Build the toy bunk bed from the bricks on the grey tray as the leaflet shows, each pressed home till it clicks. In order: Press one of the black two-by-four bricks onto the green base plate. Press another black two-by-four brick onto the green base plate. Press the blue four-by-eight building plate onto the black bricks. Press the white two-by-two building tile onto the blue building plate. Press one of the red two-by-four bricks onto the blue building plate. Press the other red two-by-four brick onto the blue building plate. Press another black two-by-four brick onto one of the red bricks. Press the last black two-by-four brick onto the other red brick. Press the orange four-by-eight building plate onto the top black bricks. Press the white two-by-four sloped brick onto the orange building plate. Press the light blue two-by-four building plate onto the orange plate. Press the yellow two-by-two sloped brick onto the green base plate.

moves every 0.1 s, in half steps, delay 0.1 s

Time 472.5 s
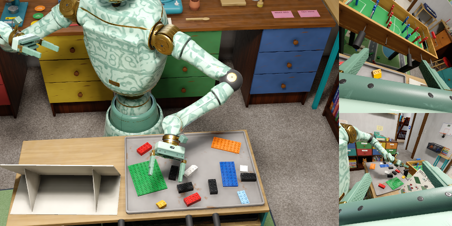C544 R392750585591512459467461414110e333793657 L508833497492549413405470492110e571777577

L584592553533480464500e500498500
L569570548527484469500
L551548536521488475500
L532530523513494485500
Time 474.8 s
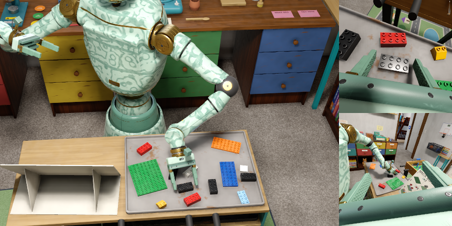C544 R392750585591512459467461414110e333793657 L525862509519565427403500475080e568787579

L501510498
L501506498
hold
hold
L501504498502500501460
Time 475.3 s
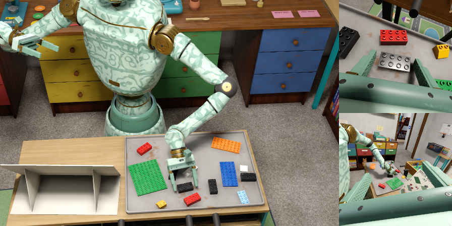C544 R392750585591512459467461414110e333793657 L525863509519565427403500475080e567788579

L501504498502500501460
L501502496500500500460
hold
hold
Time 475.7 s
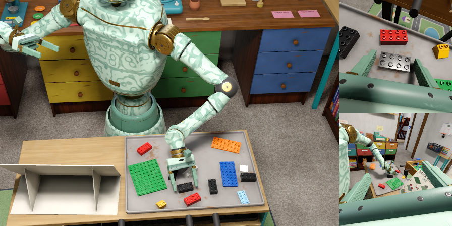C544 R392750585591512459467461414110e333793657 L525863509519566427403500475065e567788579

L501504498500500500460
L499500497500498500490
L497484497500498500490
L489466496499500502490
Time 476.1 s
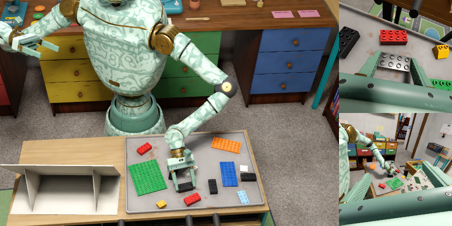C544 R392750585591512460467461414110e333793657 L524861509519565427403500475062e568787579

L460464500500498500500e493500489
L428468502502496501500
L411480500502496501500
R501502496 L407492501
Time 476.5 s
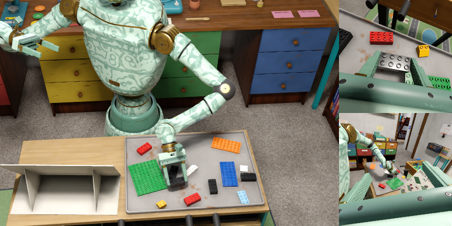C544 R392750585591512459467461414110e333793657 L511854510520566428404500473062e562793576

L405500500500498500500
L407504501500496500500
L420512501
L434520502498498499500
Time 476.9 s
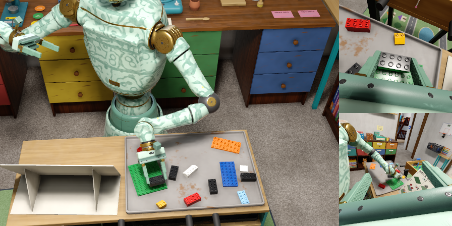C544 R392750585591512459467461414110e333793657 L491854510522566428404500471062e547808574

L460526501
L481528500499498502500
L494520498
hold
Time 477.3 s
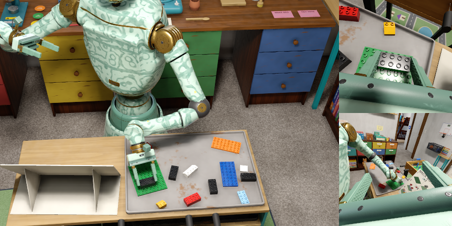C544 R392750585591512459467461414110e333793657 L485858511523565428405500469062e541813574

hold
hold
L502506494
L501510492500502500500
L500512494
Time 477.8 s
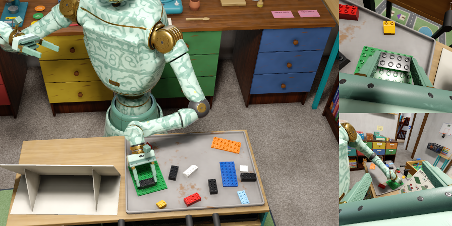C544 R392750585591512459467461414110e333793657 L485859510522565428405500470062e541813574

L501512496
hold
hold
L501512496502500501500
L502520494
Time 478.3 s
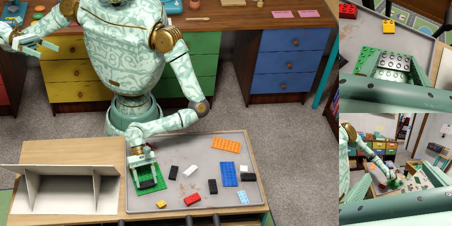C544 R392750585591512460467461414110e333793657 L485860510522565427405499470062e540813574

L502526494
L502530492504500501500
L502530492
L502524494
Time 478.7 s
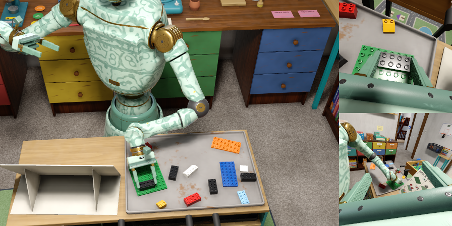C544 R392750585591512459467461414110e334793657 L485861510523565427405500470062e540813574

L501516496504500501500
L501506498502500501500
L501504498
hold
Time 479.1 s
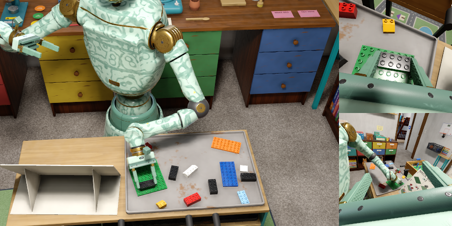C544 R392751585591512460467461414110e333793657 L485861510523565427405500470062e540813574

hold
hold
hold
hold
L501504498502500501512
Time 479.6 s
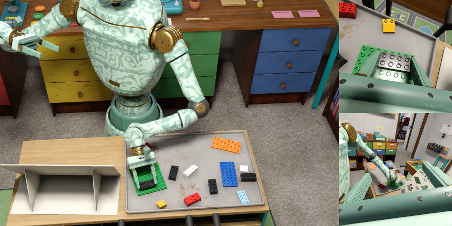C544 R392750585591512459467461414110e333793657 L485861510523565427405500470062e540813574

hold
hold
L501502496
L501492496
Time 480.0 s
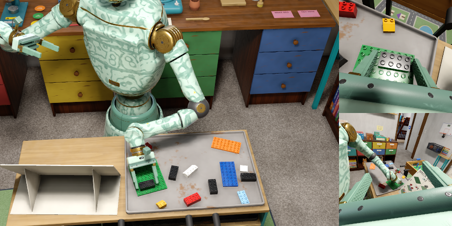C544 R392750585591512459467461414110e333793657 L485861510523566428405500470074e540813574

L501472496500502500500
L511460504502510501500
L530458518502524501500
L552466534504532501500
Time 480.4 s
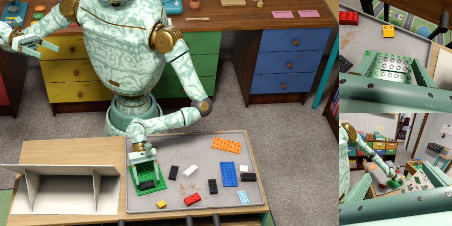C544 R392750585591512460467461414110e333793657 L488852512516566426402500479074e549807574

L571480546504532499500
L580494551503532499500
L581504554504532501500
L572510551504532499500
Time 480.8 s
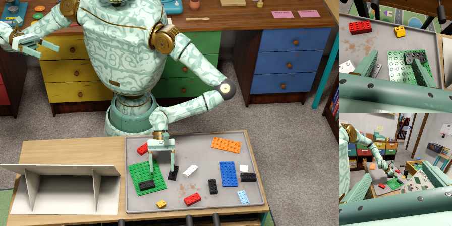C544 R392750585591512460467461414110e334793657 L504850524498568426400500503074e570781578

L555516539504530499500
L534522524504524499500
L518524510504516499500
L508518502503510499500
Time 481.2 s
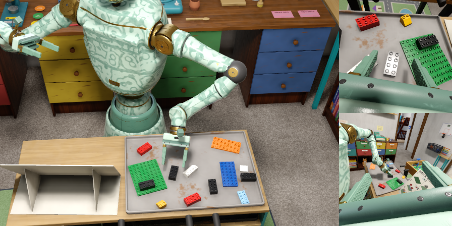C544 R392750585591512459467461414110e333793657 L512853530485569430402500521074e574767578

L504508499
L503504499
hold
hold
L498514487499498502474
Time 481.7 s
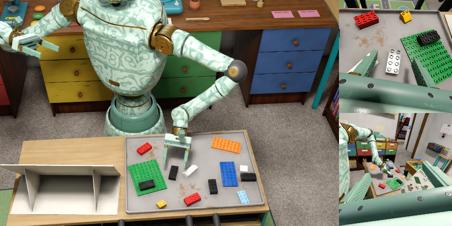C544 R392750585591512460467461414110e333793657 L513854531484570430403500523074e574767579

L497524478499496502500
L497530482
L499532491
L501528496
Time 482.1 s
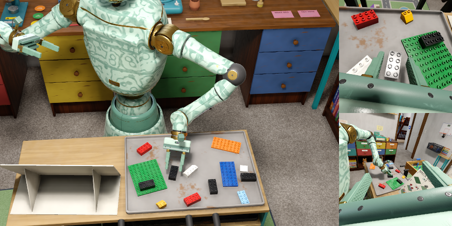C544 R392750585591512459467461414110e333793657 L512859528485569430402500521048e573773579

L501520498
L501512498
hold
hold
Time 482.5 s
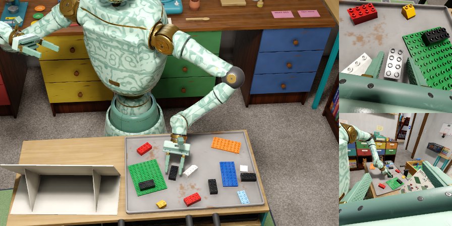C544 R392750585591512459467461414110e333793657 L512862527485569429402500521048e573776580

L501502498500498500460
L501502496500500500460
L501504496502500501466
hold
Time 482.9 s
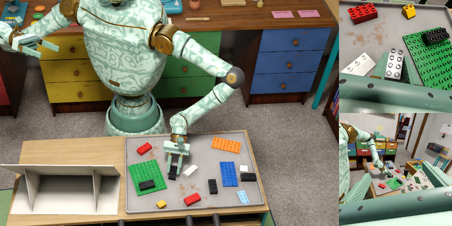C544 R392750585591512459467461414110e333793657 L512862527485569429402500521030e573776580

L501500498500500500500
L501488498497504501500
L499476497495508503500
L489472496489518503500
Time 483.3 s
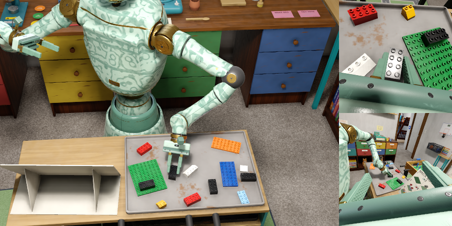C544 R392750585591512460467461414110e333793657 L512860527483568429403499522030e573772579

L480474498484526505500
L471478499483532507500
L460480500483534507500
L451484501485534506500
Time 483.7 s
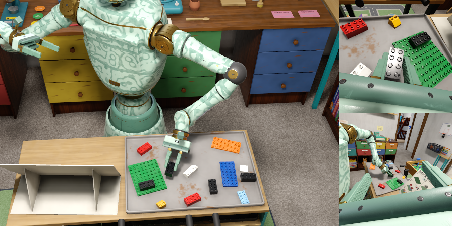C544 R392750585591512460467461414110e333793657 L507854528466559427409499541030e574769579

L444488503489534507500
L440490503494536506500
L437494505497538503500
L435500506500538500500
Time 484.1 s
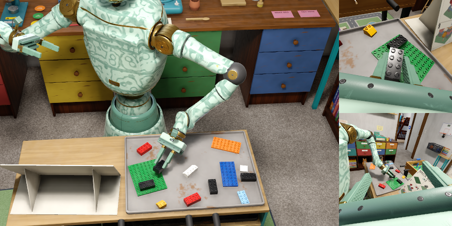C544 R392750585591512460467461414110e333793657 L494850529446552434423500564030e573771579

L439506507506536496500
L445508507509536492500
L455510508509534490500
L467512506508528490500
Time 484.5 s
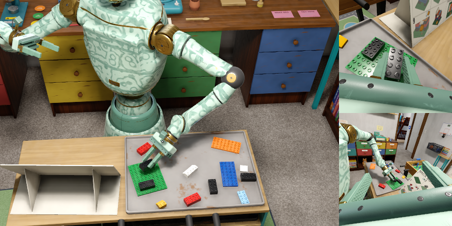C544 R392750585591512459467461414110e333793657 L481851531432556453443500582030e571775577

L477512505508524490500
L484512505506522487500
L490512505506520487500
L492514504506520489500
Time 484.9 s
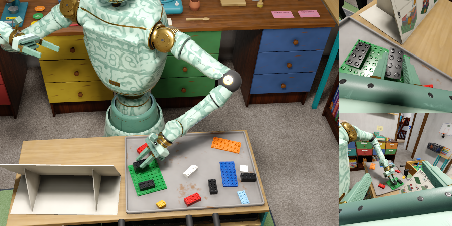C544 R392750585591512459467461414110e333793657 L475853533430564469459500591030e567773570

L497516501505516491500
L500518500502510492500
L501518498502506494500
L501510498
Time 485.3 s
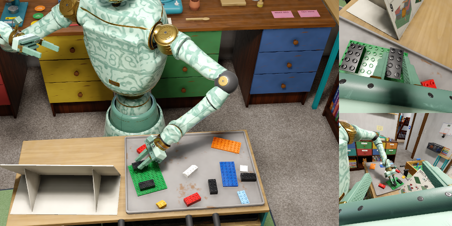C544 R392750585591512459467461414110e333793657 L475856534431569477468500595030e563770565

hold
hold
hold
L503502499
L504504501499500502500
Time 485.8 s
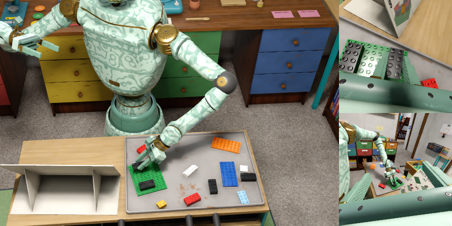C544 R392750585591512459467461414110e333793657 L475856534431569478469500595030e563770565

L504508501
L504512499501498503500
L501514496
L501512496
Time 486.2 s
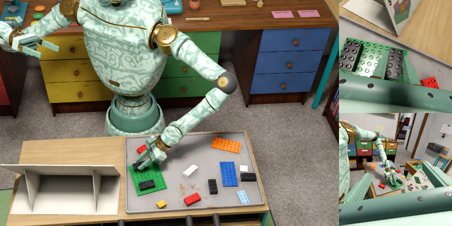C544 R392750585591512460467461414110e333793657 L475858535431568477468499595030e563772566

hold
hold
hold
L501504498
hold
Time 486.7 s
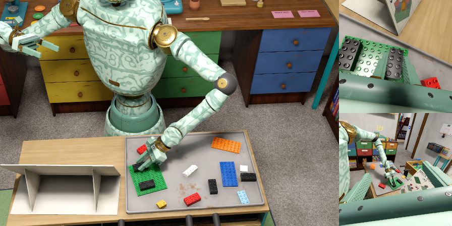C544 R392750585591512459467461414110e333793657 L475859535430568477468499595030e563773566

L501504496
L501506496
L501512496
L499518496
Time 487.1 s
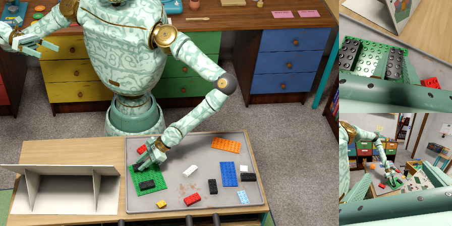C544 R392750585591512459467461414110e333793657 L475859535430568477468499595030e563773566

L499526496
L497530495503500497500
L497526495
hold
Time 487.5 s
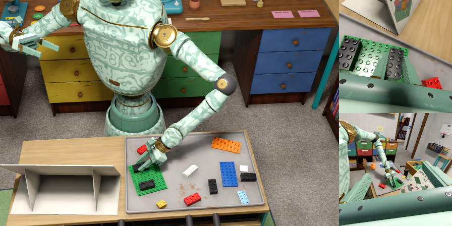C544 R392750585591512460467461414110e334793657 L475860535430567477468499595030e563774566

L501516496501500496500
L503506497501500498500
L501504496
L501504496
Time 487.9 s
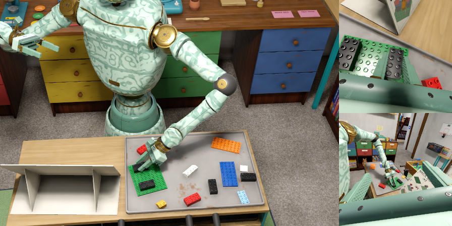C544 R392751585591512459467461414110e333793657 L475860535430567477468499595030e563774566

hold
hold
L501504496500500500540
L501504496500500500540
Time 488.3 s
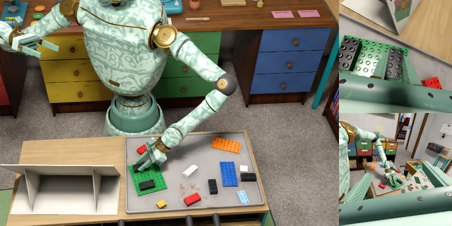C544 R392750585591512459467461414110e333793657 L475860535430568477469499595031e563774566

L501502496501500498535
hold
L501498498
L501484498502498501500
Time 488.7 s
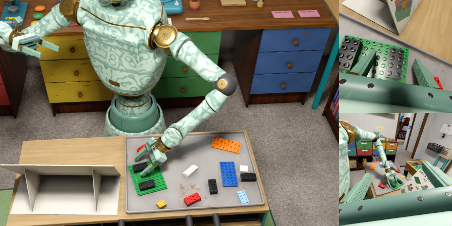C544 R392750585591512459467461414110e333793657 L475860535430568477468500595080e563773566

L503468497502496501500
L513472498500484500500
L528482497500472500500
L554488495499466502500
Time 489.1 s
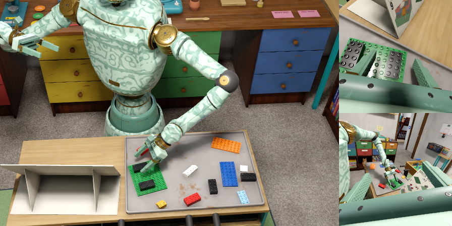C544 R392750585591512460467461414110e333793657 L477854535433568472460499592080e568771571

L573490496497464501500
L590492500497464501500
L600492503499466502500
L605496507499468502500
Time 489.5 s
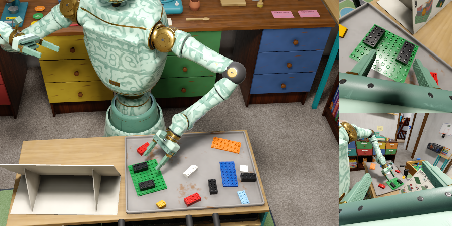C544 R392750585591512460467461414110e333793657 L494851535443568454437500578080e574762579

L608500506499470502500
L607502508499472502500
L611502509499472502500
L609502508499472502500
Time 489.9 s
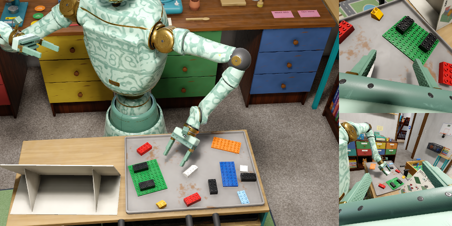C544 R392750585591512460467461414110e333793657 L518851537454567442421500562080e577751584

L609504506500472500500
L611506507500470500500e508472526
L609508508500470500500
L609510508500468500500
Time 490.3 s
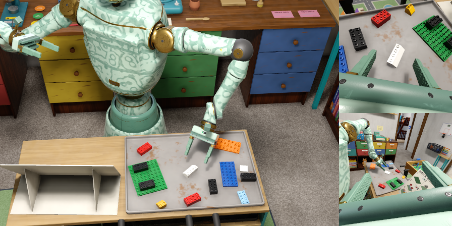C544 R392750585591512460467461414110e334793657 L542851539468567433410500543080e579746589

L609512508500466500500
L601514508500464500500
L584514507500464500500
L562516503500468500500
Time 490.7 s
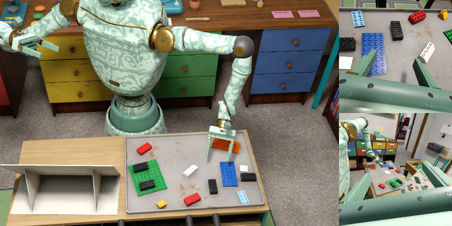C544 R392750585591512460467461414110e334793657 L564853541486567427402499519080e579746590

L542516501500472500500
L523516499501480498500
L509514499501486498500
L503510499
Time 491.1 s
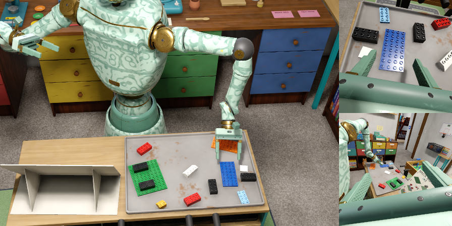C544 R392750585591512459467461414110e333793657 L571856541499567426400500501080e579749589

hold
hold
L502514488500498500500
L502526482
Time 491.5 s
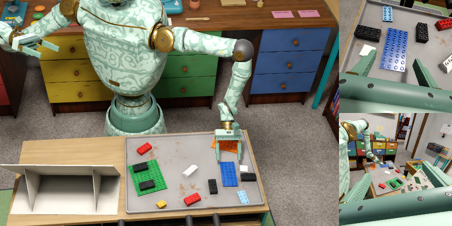C544 R392750585591512459467461414110e334793657 L572857541501567426400500498080e579750588

L501532485500498500500
L502530492
L501524496
L501520498
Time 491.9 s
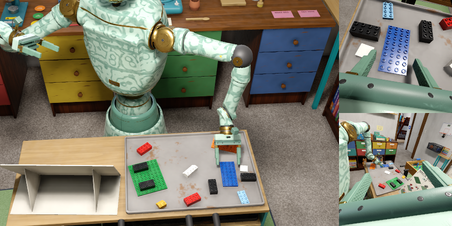C544 R392750585591512459467461414110e333793657 L572863539502567425400500497080e578756585

hold
hold
hold
L501504498500500500460
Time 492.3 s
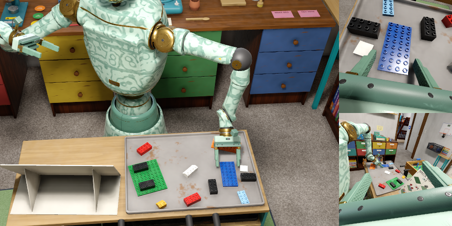C544 R392750585591512459467461414110e333793657 L572864539502567425400500497080e578757585

L501504496500500500460
L503502497500500500460
L503502499500500500490
L501492498500498500490
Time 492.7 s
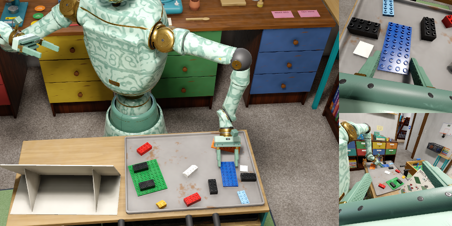C544 R392750585591512459467461414110e334793657 L572864539502566425400500497063e578757585

L497474497502496501490
L477460494502494501500
L444456492500492500500
L421462491498490499500
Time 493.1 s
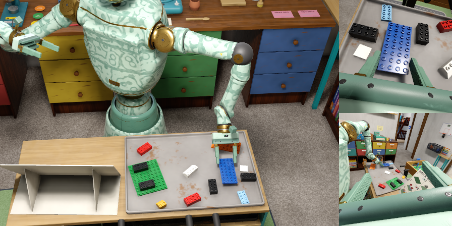C544 R392750585591512460467461414110e334793657 L565856538506567426400500492063e579750588

L411476488500492500500
L405484488500494500500
L405488488500494500500
L403492487499494502500
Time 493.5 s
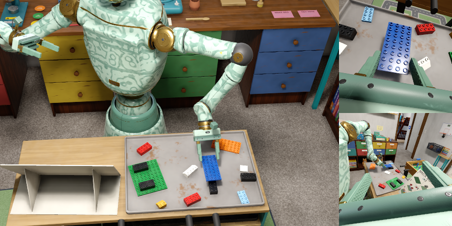C544 R392750585591512460467461414110e334793657 L545851537510567426401501487063e578754585

L405494488499494502500
L405496488500494500500
L401498487500494500500
L403500489500494500500
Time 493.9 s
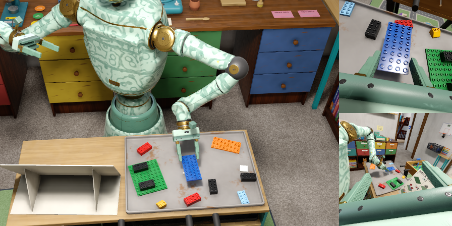C544 R392750585591512459467461414110e333793657 L523849535513567427402500482063e573767577

L403502489500494500500
L403502487500494500500e434574445
L403504487499494502500
L403506487499494502500
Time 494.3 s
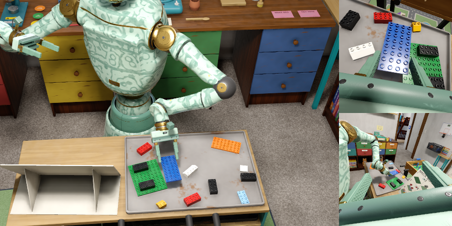C544 R392750585591512459467461414110e333793657 L502849533516567427402500478063e559783566

L404508490500492500500
L411510490500492500500
L425514490500492500500
L446518493500492500500
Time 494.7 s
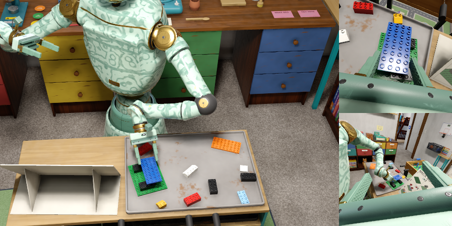C544 R392750585591512459467461414110e333793657 L482851532521567428404500472063e541797560

L470524494499494502500
L489522496
hold
hold
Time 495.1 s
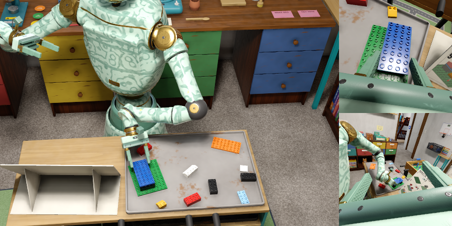C544 R392750585591512459467461414110e333793657 L478854532523566429405500469063e536801560

L501504496
L501504496
L503508497501500498500
L504514499
L504518499501500498500e490504499
